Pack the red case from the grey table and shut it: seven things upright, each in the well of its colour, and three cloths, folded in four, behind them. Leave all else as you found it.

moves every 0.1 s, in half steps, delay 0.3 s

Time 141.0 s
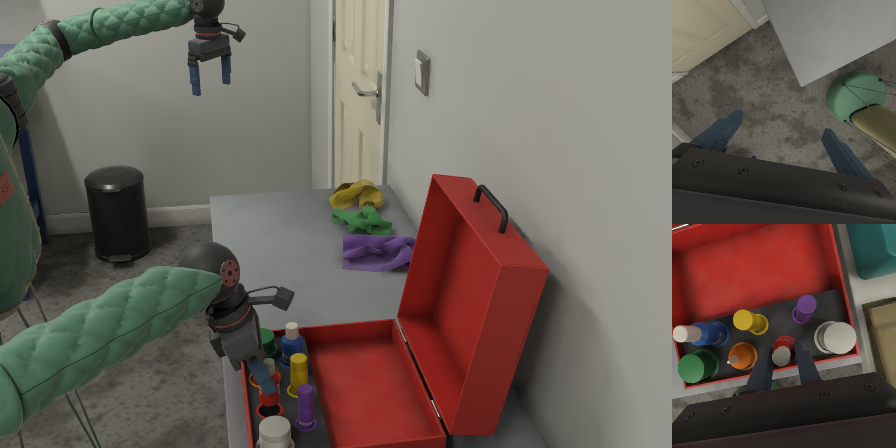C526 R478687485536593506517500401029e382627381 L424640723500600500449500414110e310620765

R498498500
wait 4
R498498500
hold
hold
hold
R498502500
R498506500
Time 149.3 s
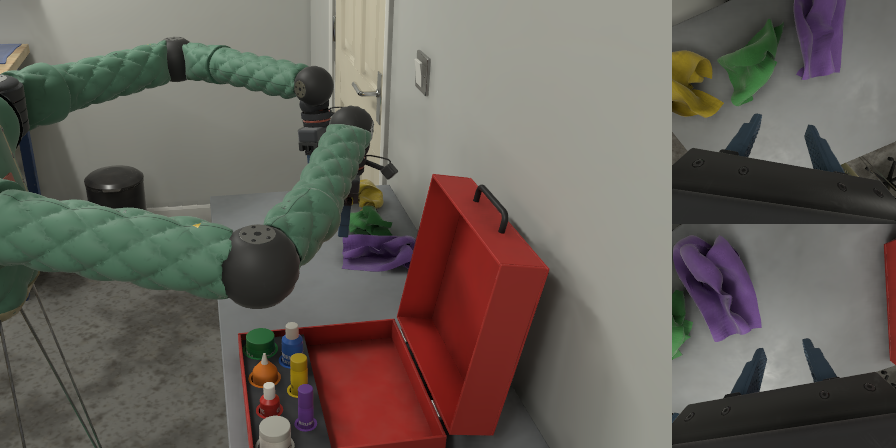C526 R507678600494600498494498400051e473630480 L495673653511599486455493411061e394625744

R503510506498536496497e502512516 L488498497490520485500e476518513
R503512506498538496500e504510519 L488498497490522483500e472524513
R503504506500536498497 L490494497488522482500e474520511
R501514506500538498500 L488500497488522484500e474524511
R503510506500538498497 L489496495488520484500e479516509
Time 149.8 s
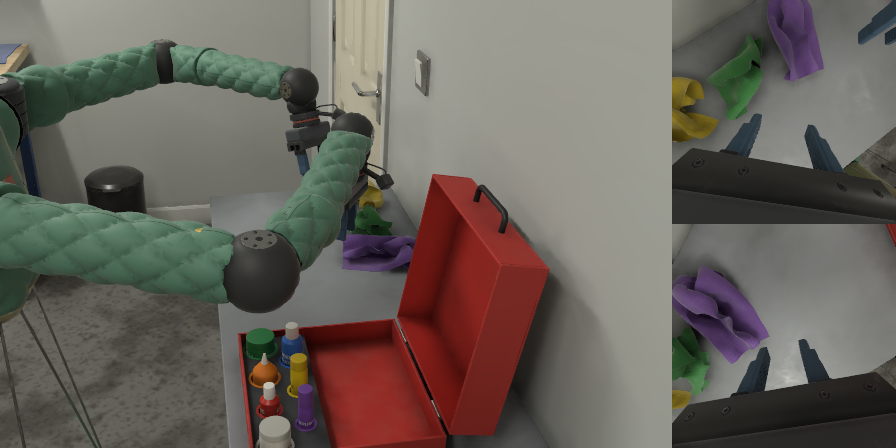C526 R508682602496600500460498408041e473633481 L493674653521594473438492422061e384628749

R503514506498538498500 L489498495488520484500e479518509
R503510506498538498500 L488496497488520482500
R503506508500536496495 L488494497488522482500
R501512506500536496500 L486496496490522485500
R502514504500538498500 L487496494488520486497
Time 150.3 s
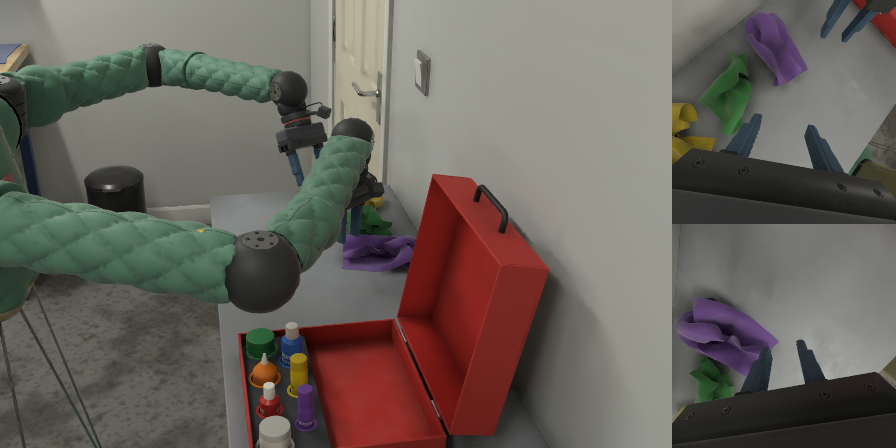C526 R510685604498600500431498427035e473635483 L490674653528587459423494436061e376632753

R503514506500538500500 L488498497487518490500
R503516508500538500500 L488500497485520492495
R503516510500536498500 L486498496485520492500
R503518510500536498500 L484500496485518494500
R503518510500538500500 L486496496485518494500
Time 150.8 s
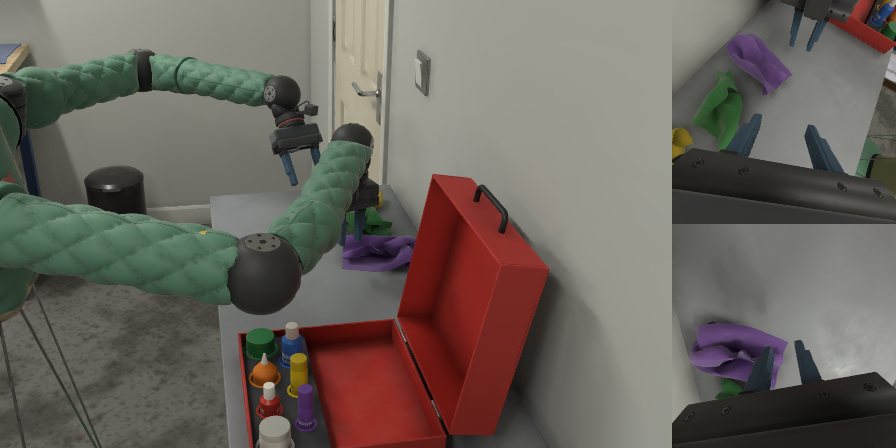C526 R511689607500600500411500455030e473637485 L487674652529578444412499452058e368636756

R501518508500538500500 L486498496485518494496
R503518508500538500500 L486500498485520494500
R503518508500536500500 L486500496487518494500
R503516508500532500500 L486498496487516494500
R501514506500528500500 L488496497488514497500
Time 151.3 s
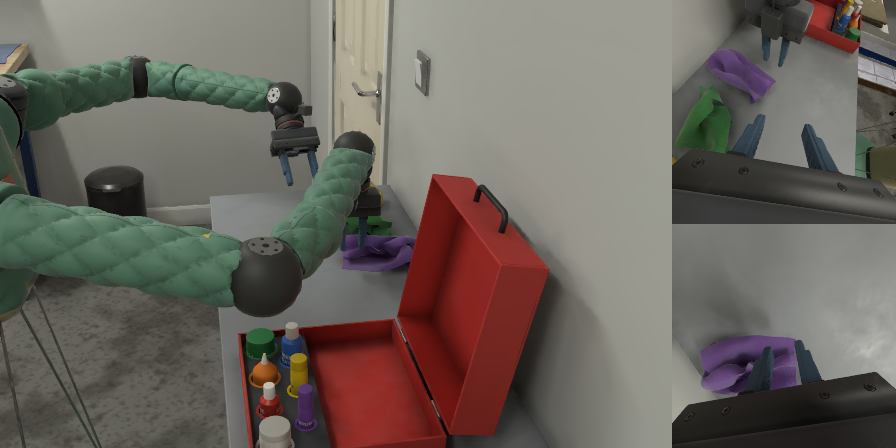C526 R512694610500600500401500488030e474640489 L484674652523567429405499468052e364641757

R500514502500518498500 L492496497492510497500
R498516500500512498500 L494498497496506500500
R498518500
R498520500 L496496498500502500500
R498524500 L498496498e508500497
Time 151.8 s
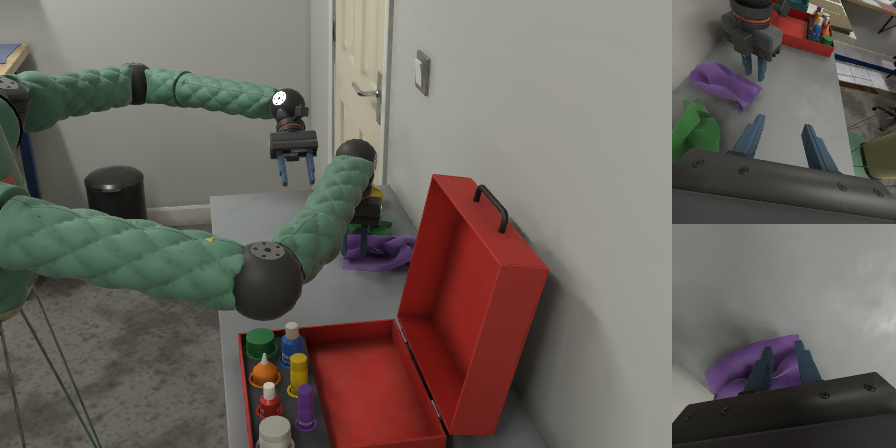C526 R513699612500600500401500515030e473644491 L482674652515558420402500482052e362645757

R500524498
R500520498
R498516498
R496506498
R496504498
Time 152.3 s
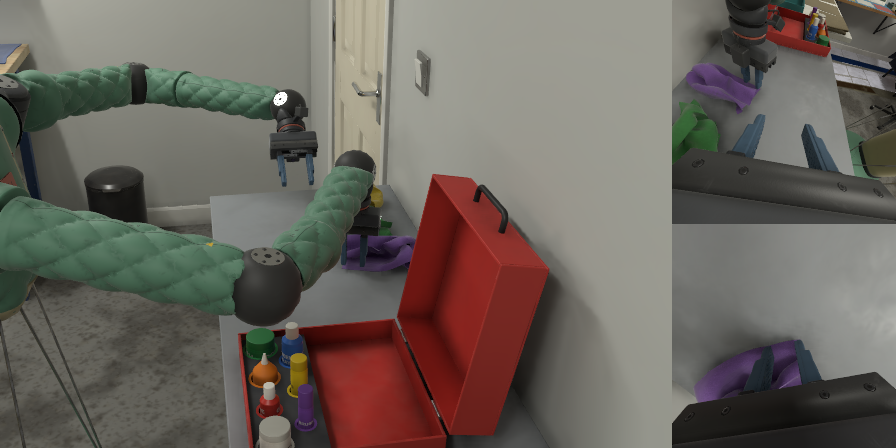C526 R513706612500600500402500518030e473646492 L481674652514557419401500483052e362645757

hold
hold
R498504498500500500492
R498502498
hold
hold
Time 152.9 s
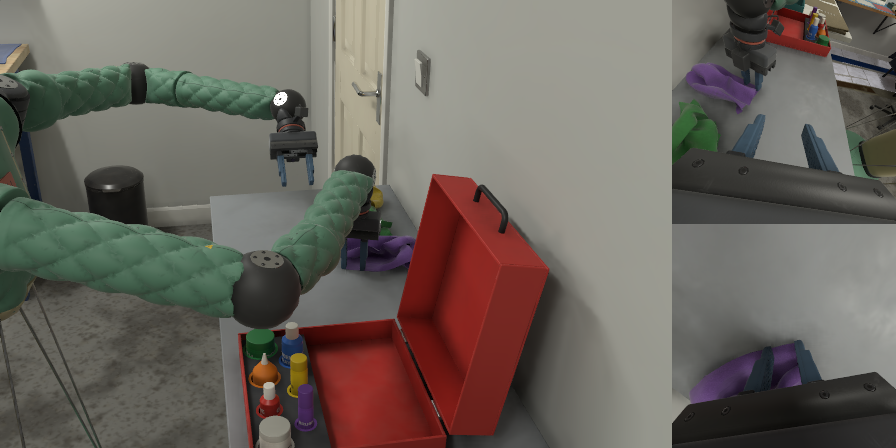C526 R513707612500600500402500518030e473647492 L481675652514558419401500483052e363645757

R498502498500500500492
hold
hold
hold
R498502498500500500494
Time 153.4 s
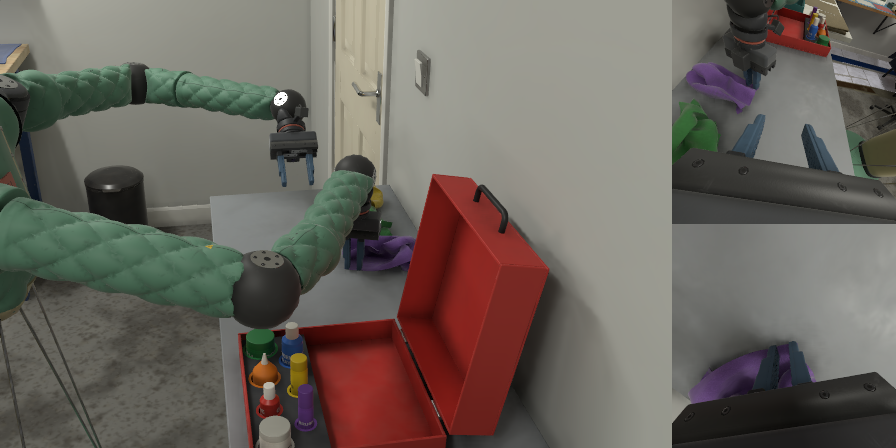C526 R513707612500600500402500518015e473647492 L481675652514558419401500483052e363645757

hold
R498502498500500500497
hold
R496502498500500500495
hold
hold
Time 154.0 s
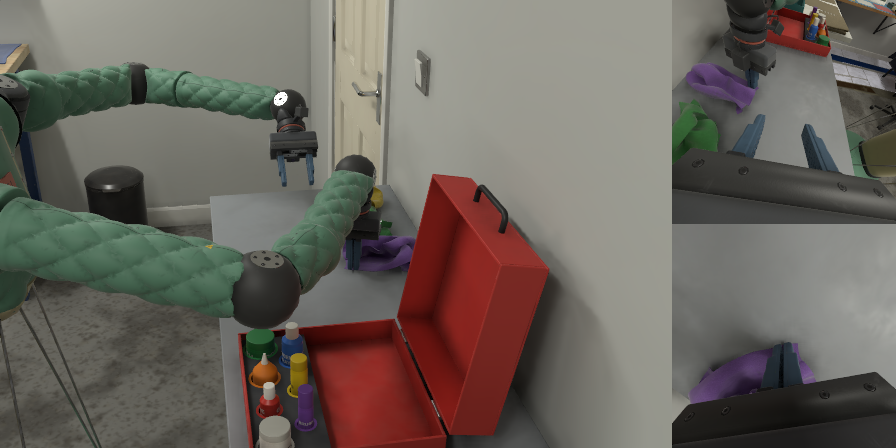C526 R513707612500600500402500518002e473647492 L481675652514558419401500483052e363645757

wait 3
R498496498
R498492498
R498482498
R496474498
R496474498
R498482498
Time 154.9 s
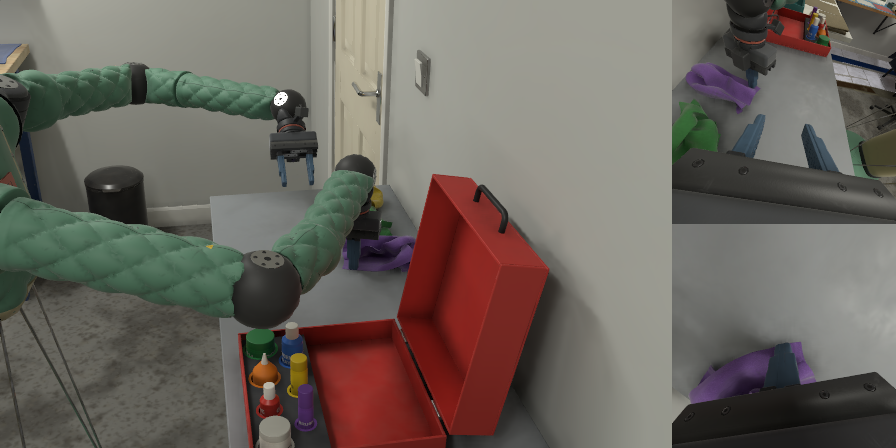C526 R513707612500600500402500518000e473647492 L481675652514558419401500483052e362645757

hold
hold
hold
R498496498500500500510
R498496498500500500507
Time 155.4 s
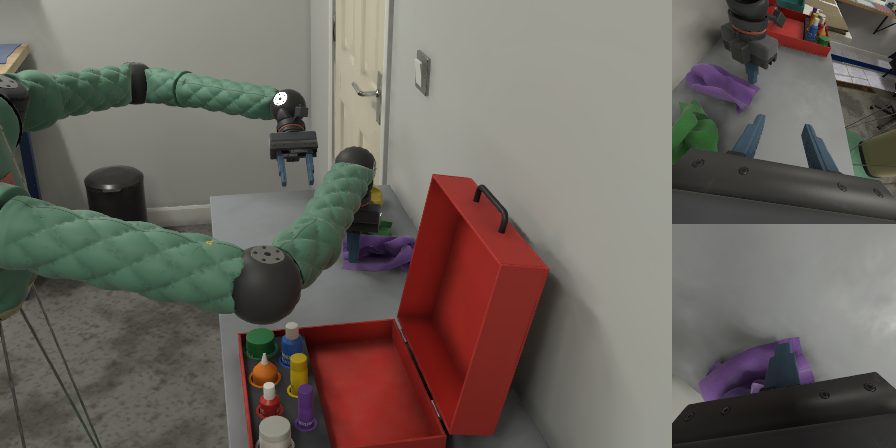C526 R513703612500600500402500518000e473645492 L481674652514558419401500483052e362645757

hold
hold
hold
hold
R498498498500500500515
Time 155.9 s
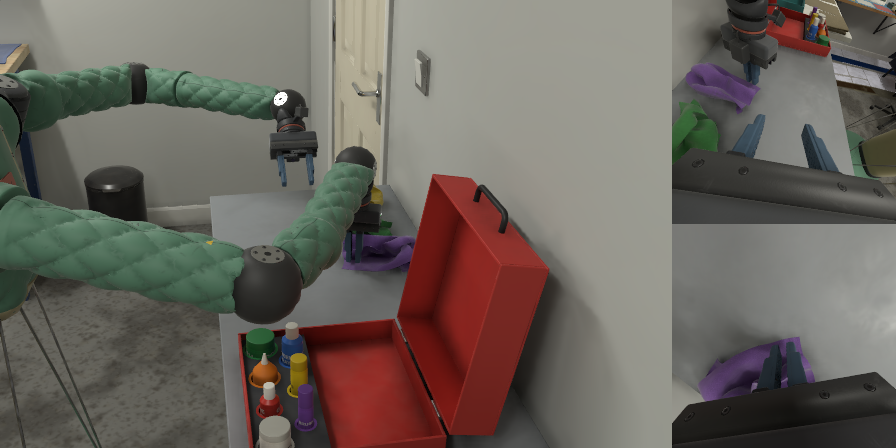C526 R513703612500600500402500518004e473645492 L481675652514558419401500483052e362645757

hold
hold
hold
R498498498502500500521
hold
hold
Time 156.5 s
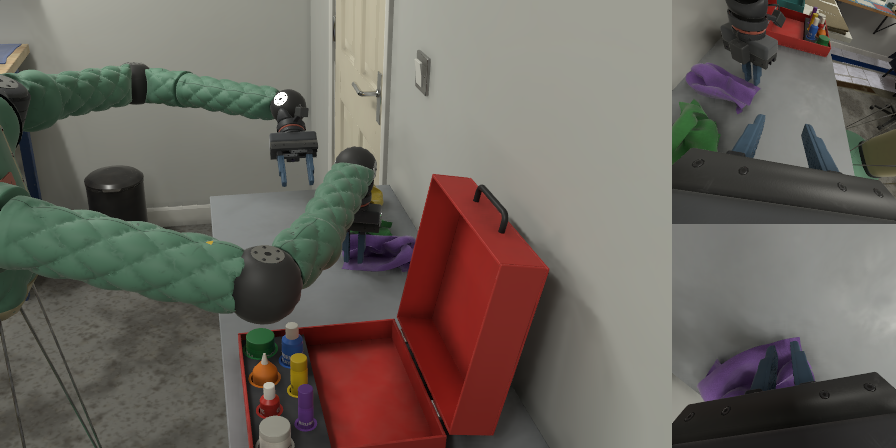C526 R513703612500600500402500518019e473645492 L481675652514558419401500483052e362645757

hold
R498498498500500500514
hold
hold
hold
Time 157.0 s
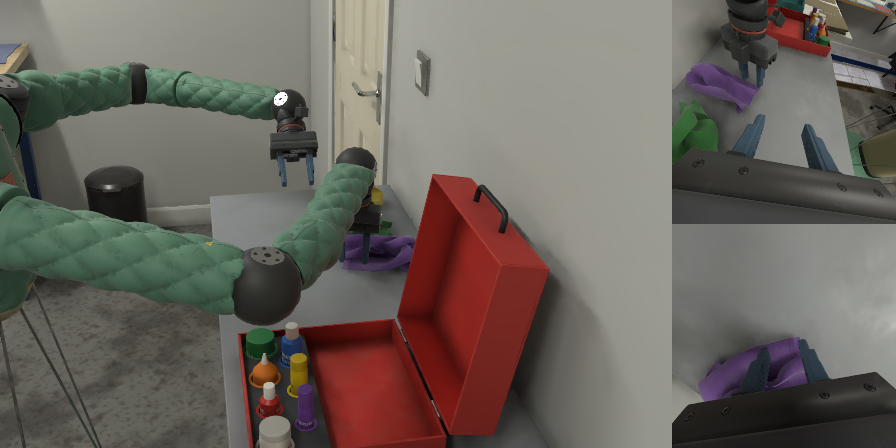C526 R513703612500600500402500518050e473645491 L481675652514558419401500483052e362645757

R498496500500500500505
hold
R498500498
R498506498
R498512498
R498516498
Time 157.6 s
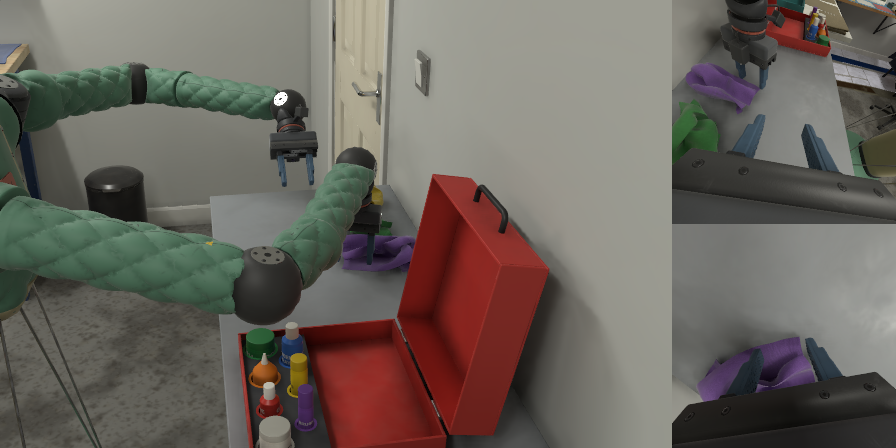C526 R513703612500600500402500518059e473645492 L481675652514558419401500483052e362645757

R498516498
R498512498
R498506498
hold
R498504498
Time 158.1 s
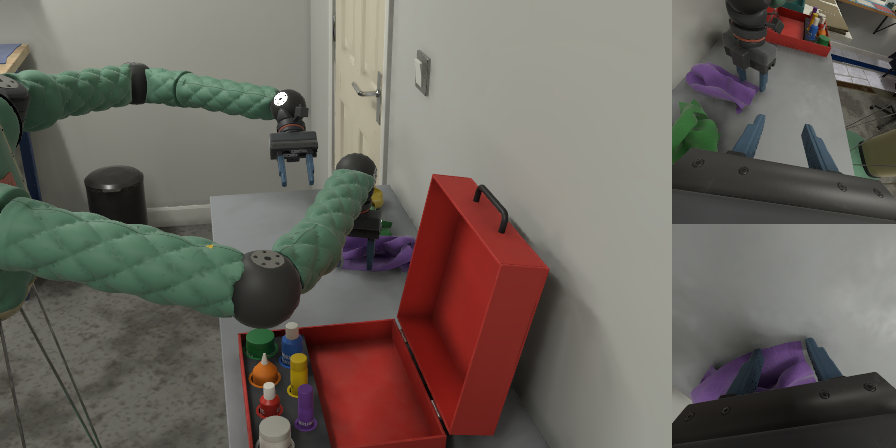C526 R513707612500600500402500518059e473647492 L481675652514558419401500483052e362645757

hold
hold
R496504498500500500494
hold
R498504498500500502500
hold
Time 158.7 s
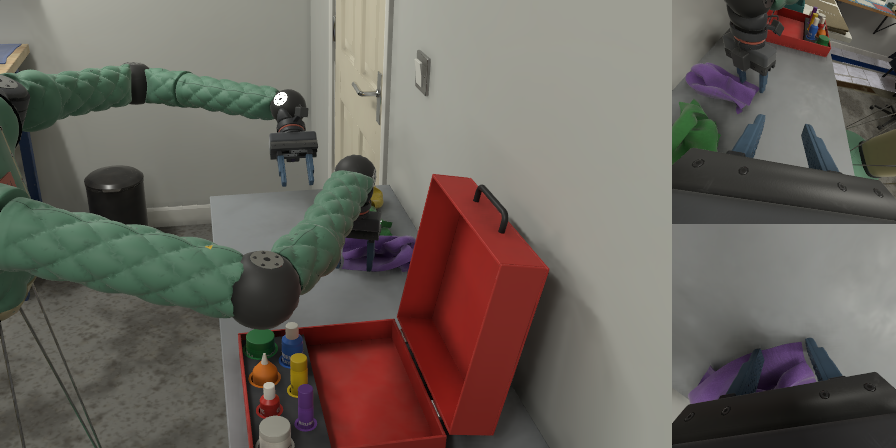C526 R513707612501600500402500518059e473648492 L481675652514558419401500483052e363645757

R496504498500500502493
hold
hold
hold
R496504498500500502493
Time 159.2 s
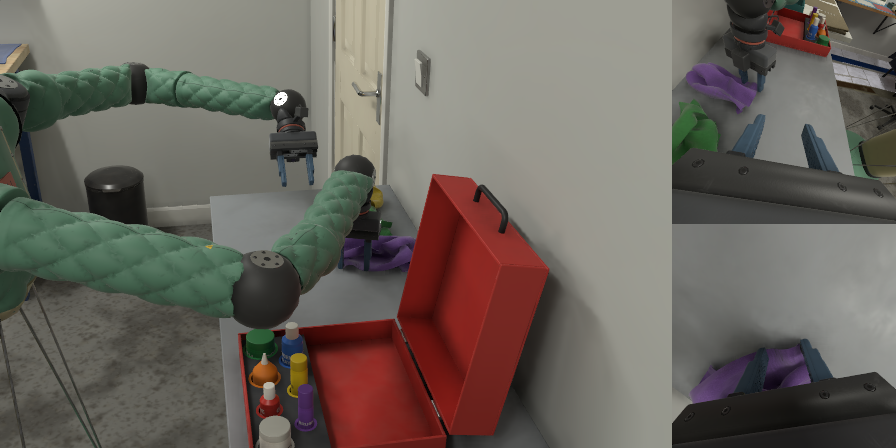C526 R513708612501600500402501518046e473647492 L481675652514558419401500483052e363645757

hold
hold
hold
R496504498500500502493
hold
hold
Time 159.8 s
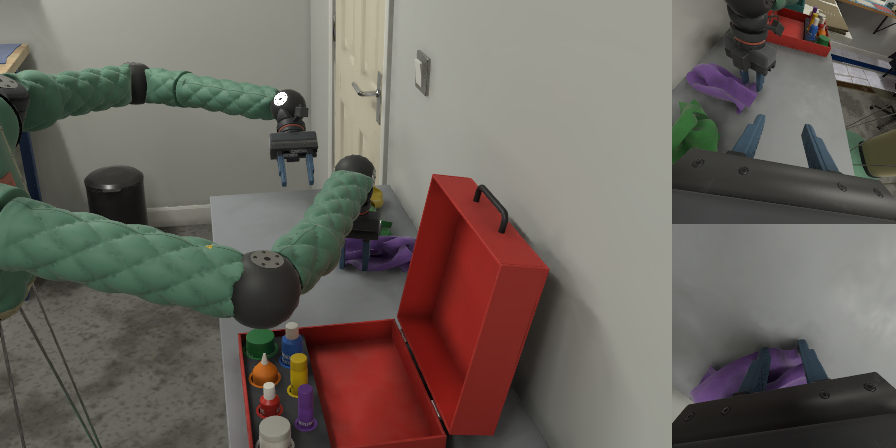C526 R513708612501600500402501518039e473647492 L481675652514558419401500483052e363645757

hold
R496504498500500502494
hold
hold
R496504498500500502497
hold
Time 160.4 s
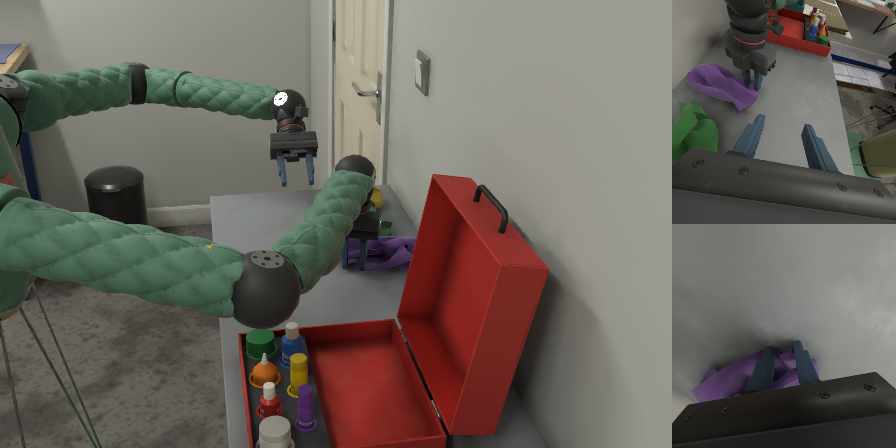C526 R513707612501600500402501518026e473647492 L481675652514558419401500483052e363645757

hold
R496504498502500502496
hold
R496504498500500500500
hold
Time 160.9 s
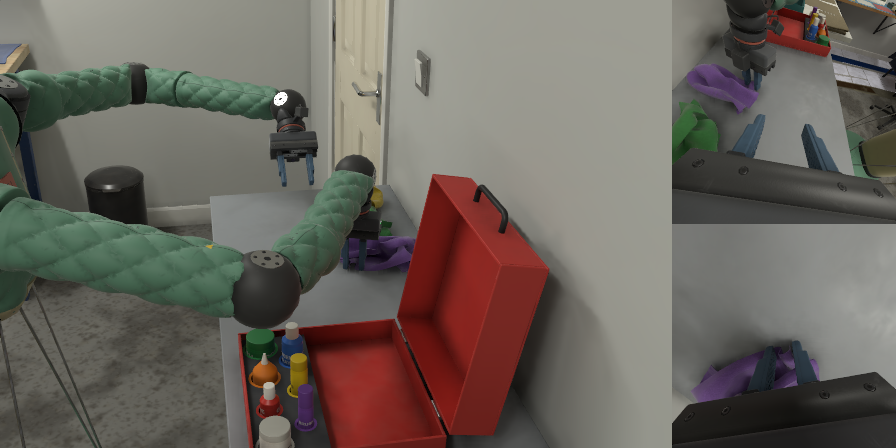C526 R513707612500600500402501518020e473647492 L481675652514558419401500483052e363645757

hold
R496504498500500502497
R496504498500500502490
hold
hold
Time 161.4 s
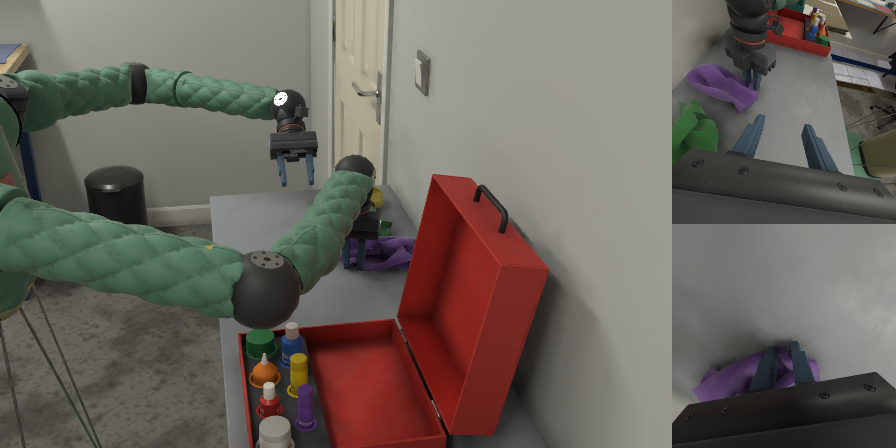C526 R513707612501600500402501518017e473647492 L481675652514558419401500483052e363645757

hold
R496504498500500502497
R496504498500500502497
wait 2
R496504498500500500495
R496504498500500500495
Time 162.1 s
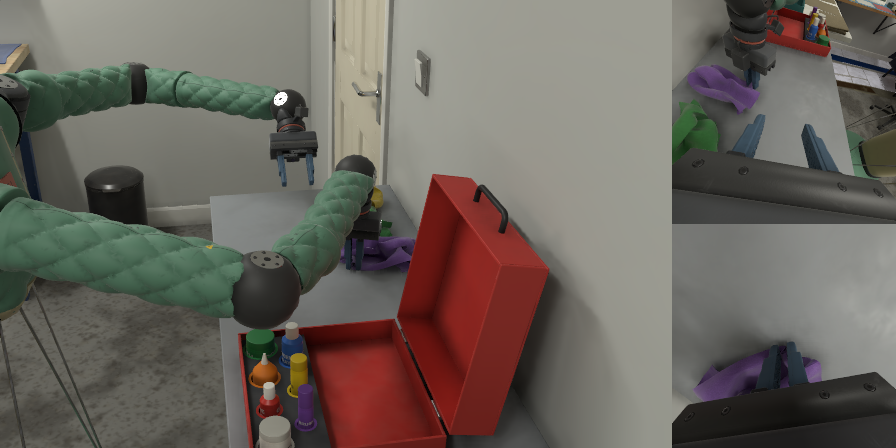C526 R513707612500600500402500518010e473648492 L481675652514558419401500483052e363645757

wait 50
R498498498
R497492496
R497480496
R497466494
R495452493
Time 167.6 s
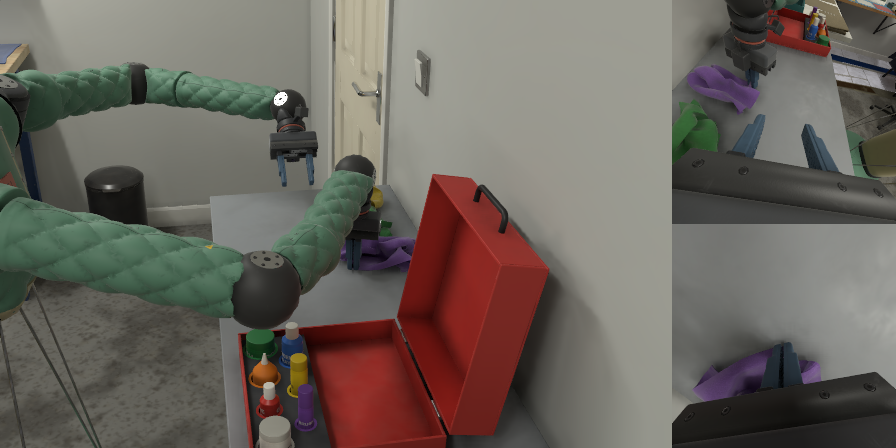C526 R513707612500600500402500518002e473647492 L481675652514558419401500483052e363645757

R495444491
R495440491
R491440491500498500500
R487438488500496502500
R488432486500496500500
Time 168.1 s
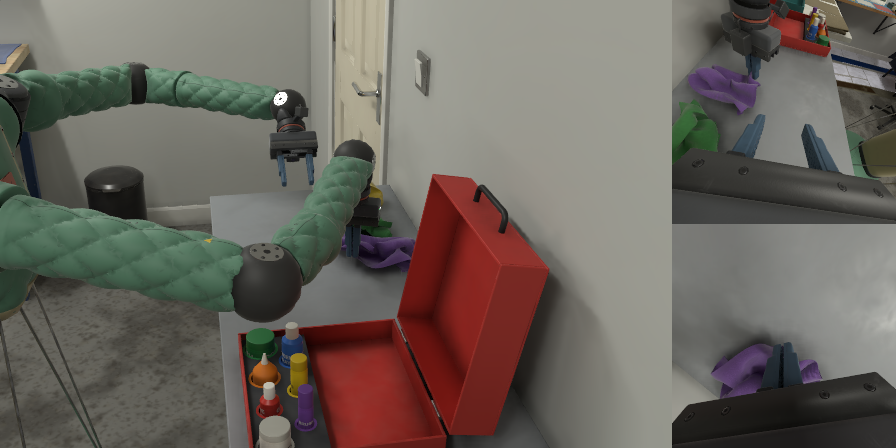C526 R512697611500600500402500518002e473643490 L481674652514558419401500483052e362645757

R482426484500494500500
R476424483500492500500
R476422483500490500500
R476418483500490500500
R476420481500490502500
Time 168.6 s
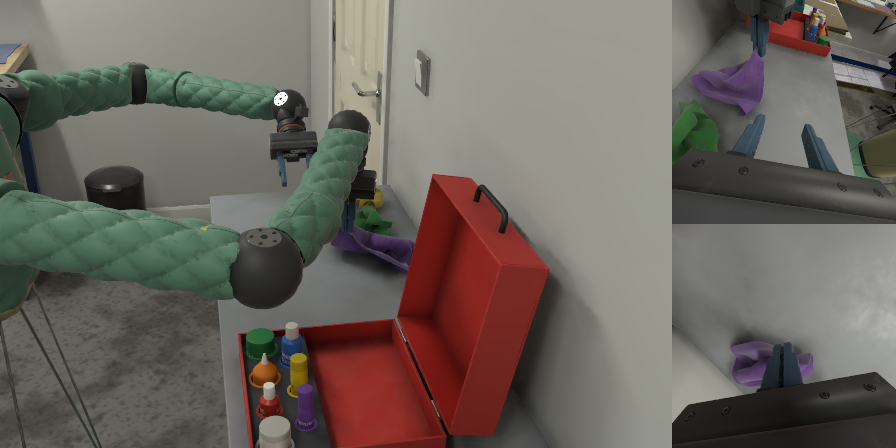C526 R509680608500600500401500514002e474635487 L481675652514557419401500483052e362645757

R474420481500490502500
R476422483500490500500
R476420485500490500500e500458498 Le511508495
R475424487500490500500e497436494
R477428487500490500500e496434498
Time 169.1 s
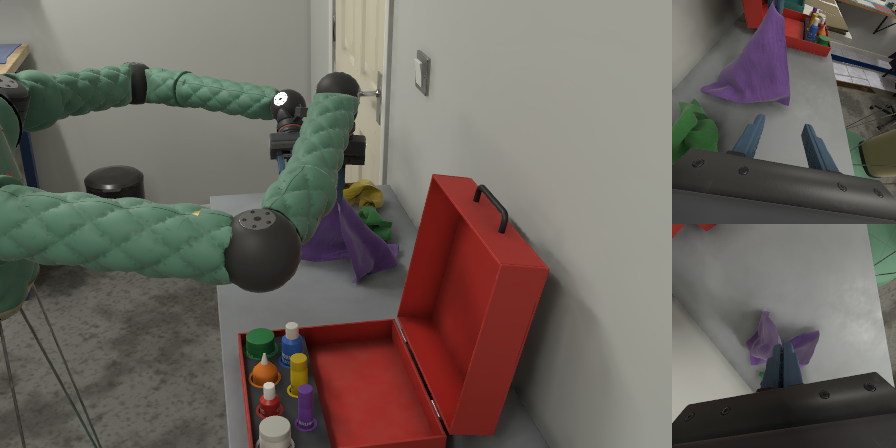C526 R503660604500600500400500505002e473626483 L481675652514557419401500483052e362645757

R477430487500490500500e496450500
R477432489500490500500e497460506
R477430489500488500500e494444503
R477430491500488502500e492438503
R477432491500490500500e493454505
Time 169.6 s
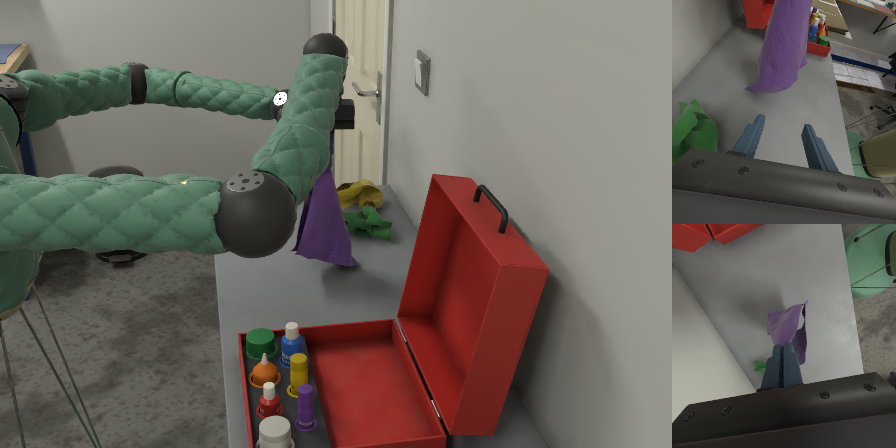C526 R497641601500600500400500496002e472610479 L481675652514557419401500483052e362645757

R479442493500490500500e495470505
R483452494500492500500e493464505
R487460494500494502500e490452503
R491472495e493468505
R495482495500498500500
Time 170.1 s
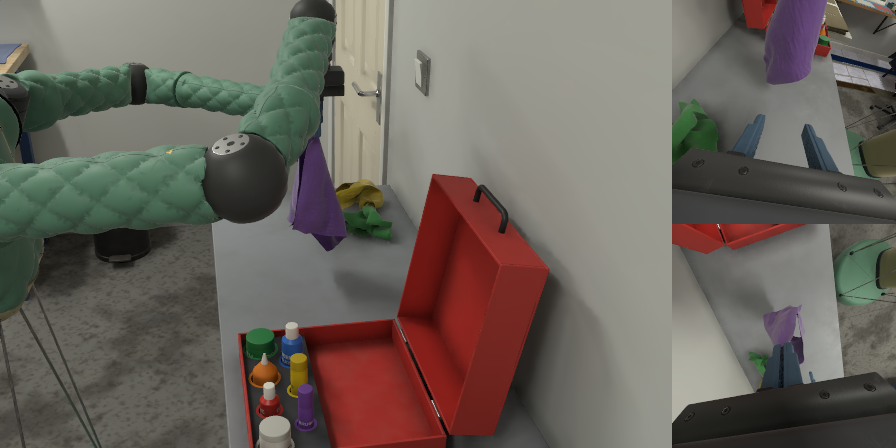C526 R492625600500600500401500486002e469596478 L481675652514557419401500483052e362645757

hold
hold
R496498498
hold
hold
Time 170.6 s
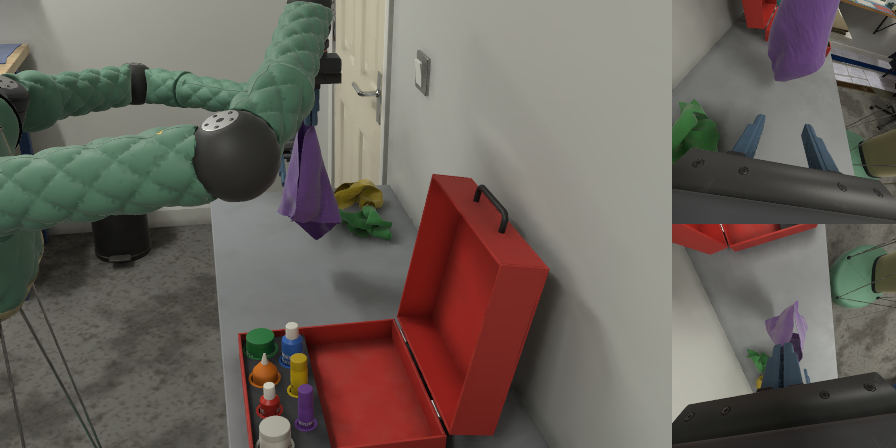C526 R491620599500600500401500483002e467588477 L481675652514558419401500483052e362645757

hold
R498496496
hold
hold
R497496496
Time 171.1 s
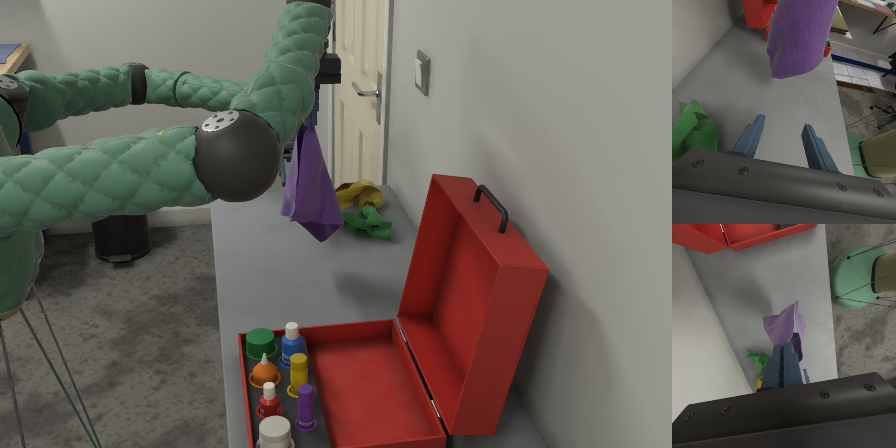C526 R490620599500600500401500483002e467588477 L481675652514558419401500483052e362645757

hold
hold
R498498498
hold
hold
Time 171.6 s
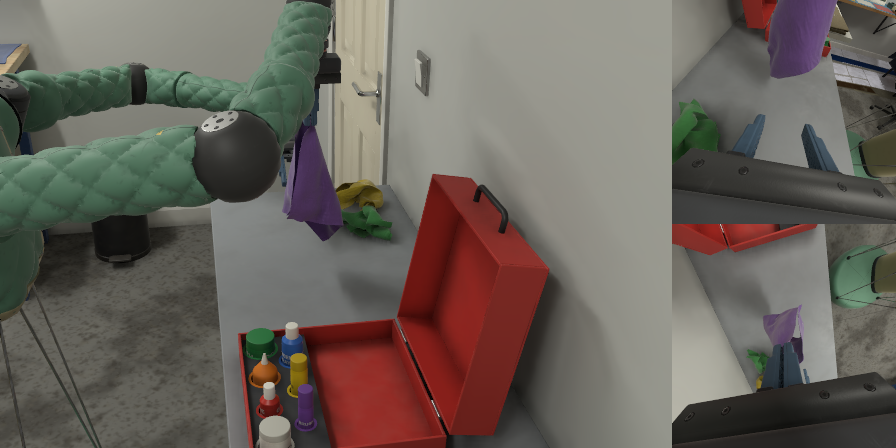C526 R490620599500600500401500483002e467588477 L481675652514558419401500483052e362645757

hold
hold
hold
hold
hold
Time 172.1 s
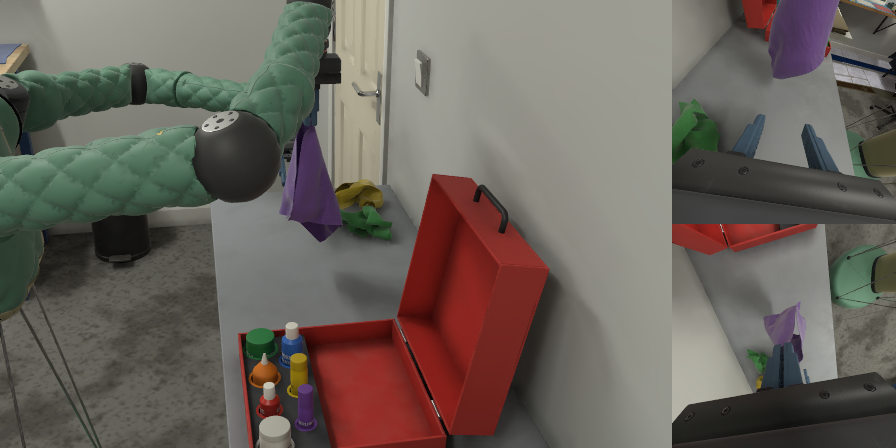C526 R490620599500600500401500483002e467588477 L481675652514558419401500483052e362645757

hold
hold
hold
hold
hold
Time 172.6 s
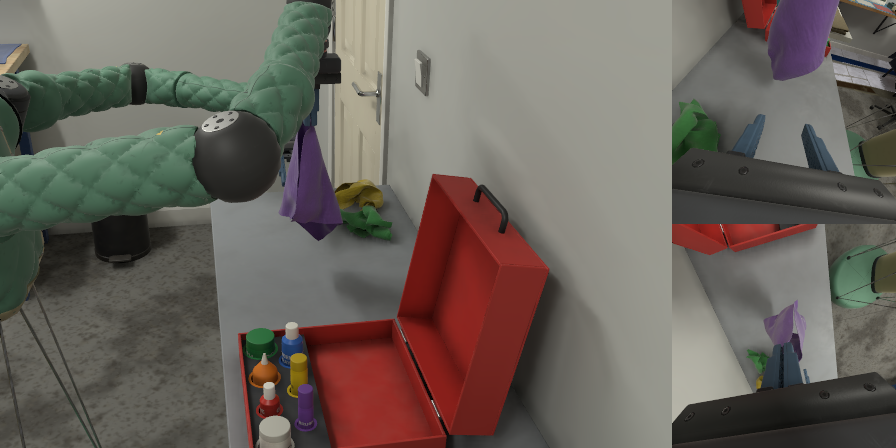C526 R490620599500600500401500483002e467588477 L481675652514558419401500483052e362645757

hold
hold
hold
hold
hold
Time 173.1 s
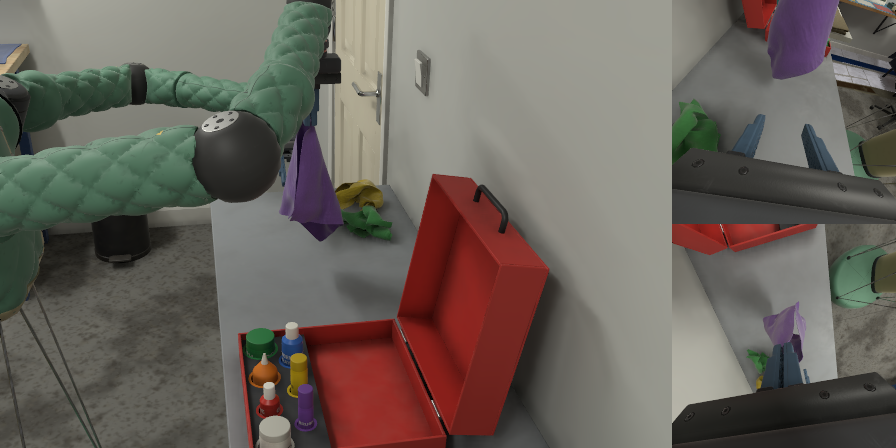C526 R490620599500600500401500483002e467588477 L481675652514558419401500483052e362645757

hold
hold
hold
hold
R498496498502502500500 L498496496
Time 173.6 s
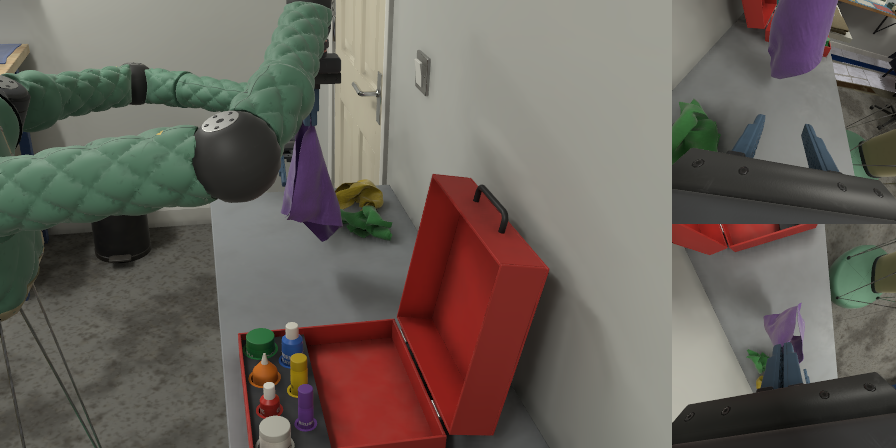C526 R490620599500600500401500483002e467588477 L481675652514558419401500483052e362645757

R498496498502506500500 L497496494500498500500
R498498496500512500500 L495496491
R496498498500520498500 L495494491498496498500
R496496498500526498500 L493494489498494498500
R498496498500532500500 L492492487498494500504
R498498498500534500500 L492492485500494500500
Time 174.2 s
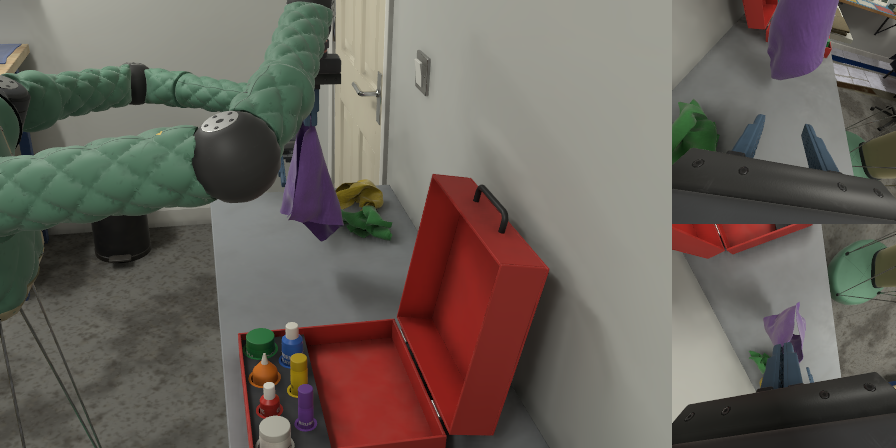C526 R490620599500600500401500490002e467588476 L481674651515557419402500482052e362645757

R498498498500536500500 L494492483500492500506
R498498496500536500500 L494492483498492500500
R498496496500536500500 L492492485498492500500
R498496498500536500500e501492510 L492494485498492500500
R496496498500538500500 L492492485498492498504
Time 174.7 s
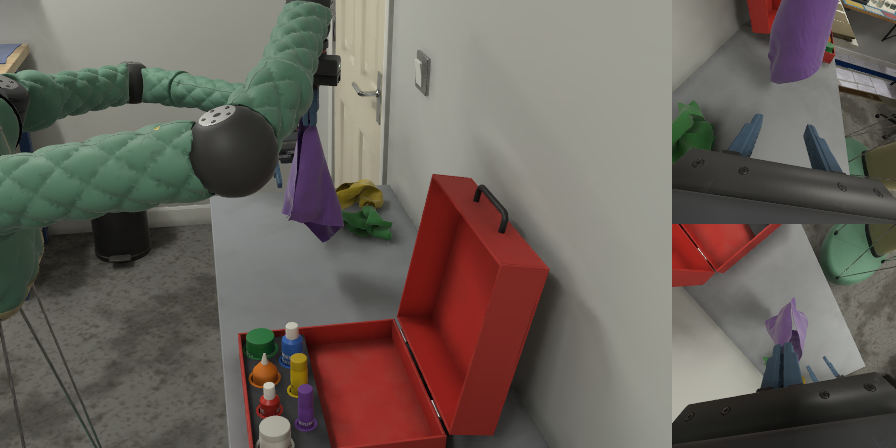C526 R490620599500600500402500520002e467587476 L480673648520556420403500476058e360645757

R496496498500538500500 L492492485500494498500
R498498498500536500500 L492492485500494500500
R498498498500536500500 L494494483498492500500
R498498498502536498500 L494494485498492500504
R498496498502536498500 L492494485498494500500
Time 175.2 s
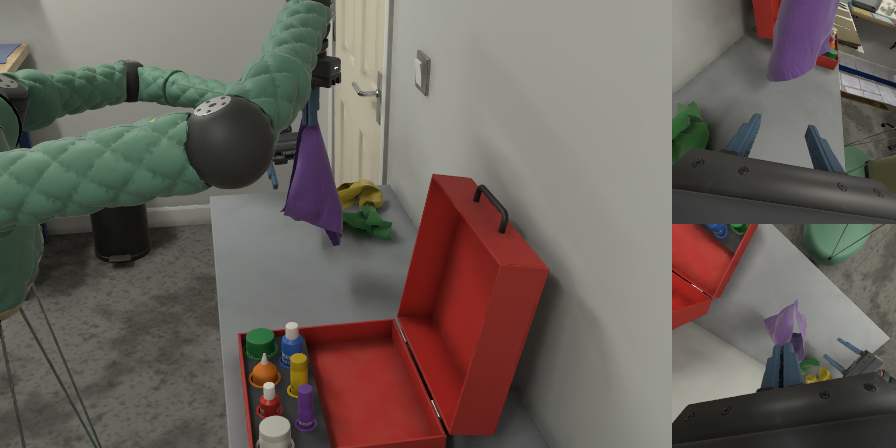C526 R490620599500600499414500552002e466584476 L478672644526555421405500470062e358644758

R498496496500536500500 L492492483498494500500
R498496496500536500500 L492494483500492500500
R498498498500536500500 L492492485500492500504
R498498498500536500500e499492508 L492492485498492498500
R498498498500538500500 L494492485498492498500e506496499
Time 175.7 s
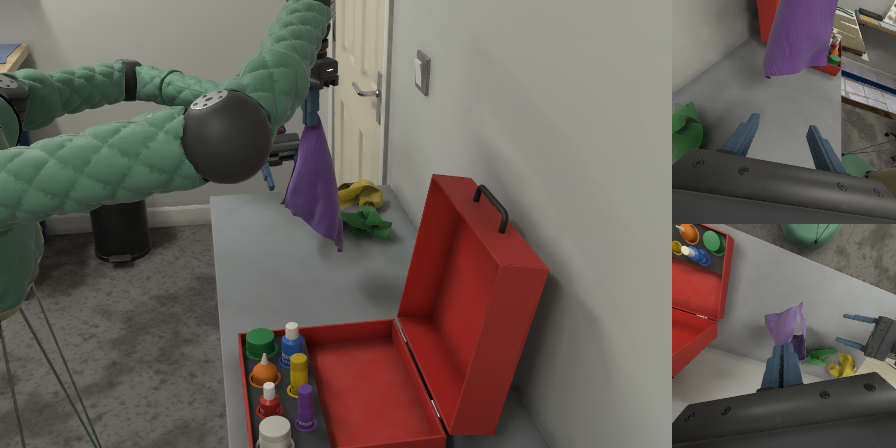C526 R490620599500600500436500577002e465582476 L476671641531554421407500463066e357643759

R496496498500538500500 L492494483498494500500
R496496498500536500500 L492492483498494500500
R498496498500536500500 L494494483500492498500
R498498498500536500500 L494494481500492498500
R498498496500536500500 L494494481498492500500
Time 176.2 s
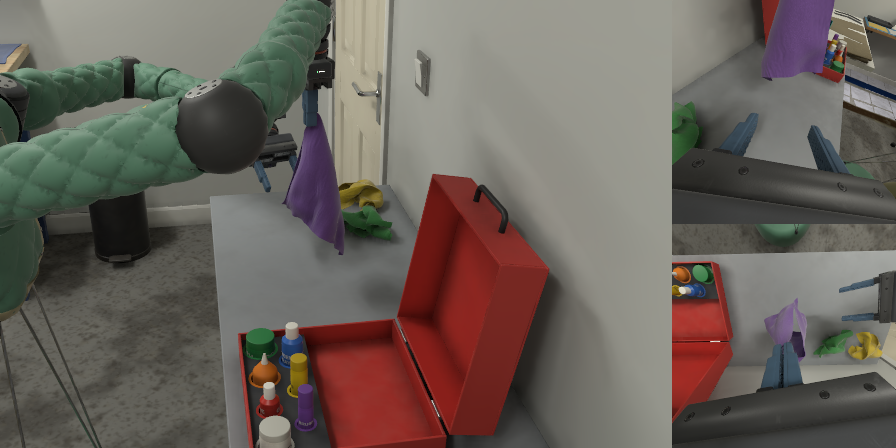C526 R490620599500600500465500594002e464578475 L475670637536552423410500457070e357641759

R498496496500536500500 L494494483498492500500
R498496498500536500500 L492494483498494498500
R496496498500536498500 L494494481498494498500
R496496498500536498500 L494494483498492500500
R498496498500538500500 L494492481498492500500
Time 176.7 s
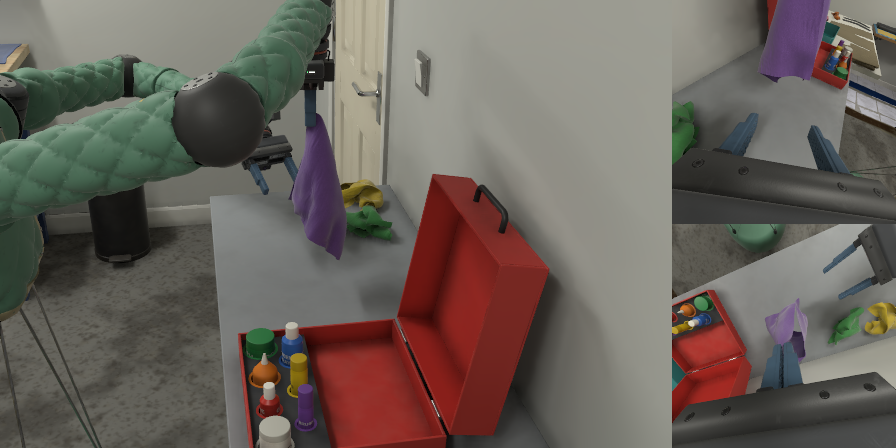C526 R490620599500600500498500600002e463576475 L474669633542551425413500451070e357641759

R498498498500538500500 L494494481498492498500
R498498498500536500500e499490510 L494496483498494498500
R498498498500536500500 L492494483500494500500
R498496498500536500500 L492494481500492500500
R497498496500536500500 L494494481498492498500
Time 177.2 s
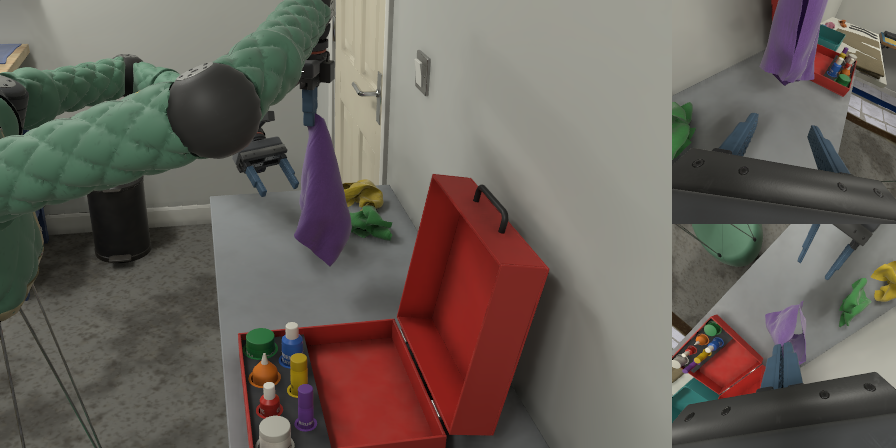C526 R490620599500600500531500595002e461573476 L473669629548549427417500445070e358640759

R498496496502536500500 L494496481498492498500
R498496498500536500500 L494494483498492500500e515504494
R498496498500534500500 L494494483498494500500e515504494
R496498498500528500500 L496494485498496498500e513504496
R498498498500522500500 L496496487500496498500
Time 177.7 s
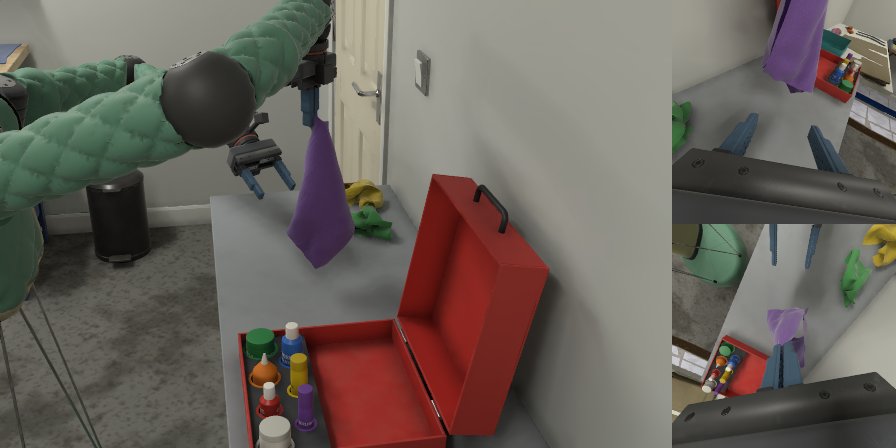C526 R490620599500600500561500579002e460569475 L471668625553548430420500439070e359641758

R498498498500516500500 L495496491500496500500
R498496498500510498500 L495498493
hold
L499496496
hold
